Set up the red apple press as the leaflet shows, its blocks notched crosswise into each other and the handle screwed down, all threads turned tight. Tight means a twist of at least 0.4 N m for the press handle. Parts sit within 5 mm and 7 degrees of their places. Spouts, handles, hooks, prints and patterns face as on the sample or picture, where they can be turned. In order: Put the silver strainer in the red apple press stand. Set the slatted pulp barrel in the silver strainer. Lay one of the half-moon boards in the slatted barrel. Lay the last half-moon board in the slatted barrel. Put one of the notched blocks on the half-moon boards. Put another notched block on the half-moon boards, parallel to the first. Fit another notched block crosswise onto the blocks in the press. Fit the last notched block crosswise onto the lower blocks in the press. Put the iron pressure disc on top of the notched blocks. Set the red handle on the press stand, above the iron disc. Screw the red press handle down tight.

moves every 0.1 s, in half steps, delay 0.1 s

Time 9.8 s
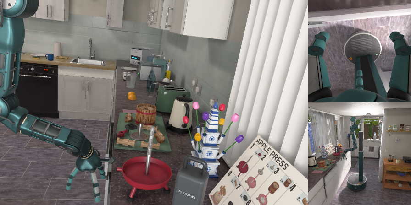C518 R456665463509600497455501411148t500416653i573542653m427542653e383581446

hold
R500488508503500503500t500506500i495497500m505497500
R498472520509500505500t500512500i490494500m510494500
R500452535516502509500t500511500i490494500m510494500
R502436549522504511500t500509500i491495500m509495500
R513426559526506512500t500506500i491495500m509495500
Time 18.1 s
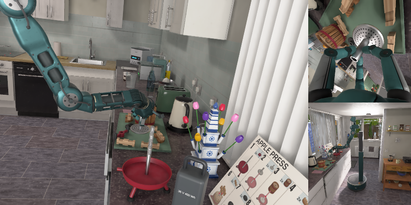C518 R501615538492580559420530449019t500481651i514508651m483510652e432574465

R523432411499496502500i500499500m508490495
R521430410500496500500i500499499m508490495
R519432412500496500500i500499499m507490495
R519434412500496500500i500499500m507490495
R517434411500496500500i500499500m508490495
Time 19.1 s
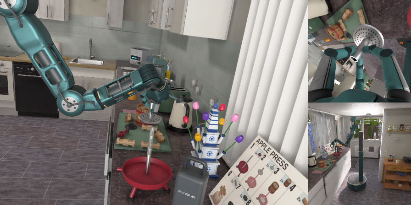C518 R510581491489580559422530444020t500481652i514508651m483510652e444570447

R507438404t499508496i501498500m507490495
R505442403500498500500t499507497i501498500m507490495
R503448401t499507497i501498500m507490495
R504456399t499508497i501498500m508490495
R501476400t499508496i501498500m508490494
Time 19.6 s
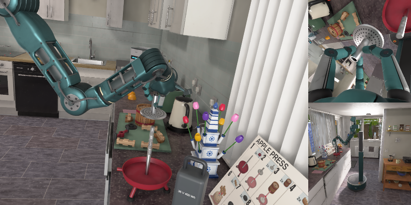C518 R511567465488580559423530444020t500481652i514508651m483510652e451563434

R500498410t499508496i501498500m508490494
R500520437t499508496i501498500m508490495
R500530465t499507497i501498500m507490495
R500524487t499507497i501498500m507490495
Ri501498500m508490495
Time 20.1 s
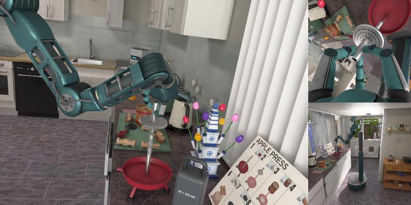C518 R511571450488580559423530444020t500481651i514508651m483510651e451562427

Rt499508496i501498500m508490495
Rt499508496i501498500m508490495
R498500499t499508496i501498500m508490495
R498502499496502499500t499507497i501498500m507490495
R498506501492502498500t499507497i501498500m507490495
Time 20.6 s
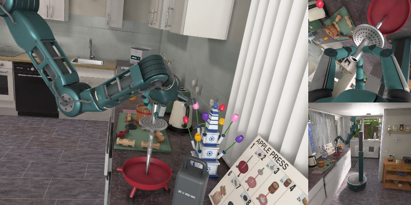C518 R511571451489581558423529444020t500481651i514508651m483510651e450562427

R499506504490500497500t499508497i501498500m508490495
R499508504492500498500t499508497i501498500m508490495
R499512502t499508496i501498500m508490495
R498514499t499508496i501498500m508490495
R498514499t499508496i501498500m508490495
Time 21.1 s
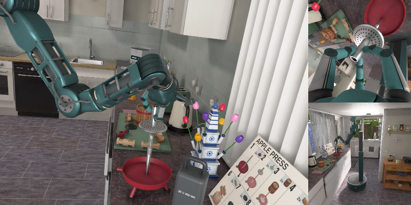C518 R511574451490584554423528443020t500481651i514508651m483510651e449563429

R501516498t499507497i501498500m507490495
R500526500t499507497i501498500m507490495
R500538500t499507497i501498500m508490495
R500554500t499508496i501498500m508490495
R500562500t499508496i501498500m508490495
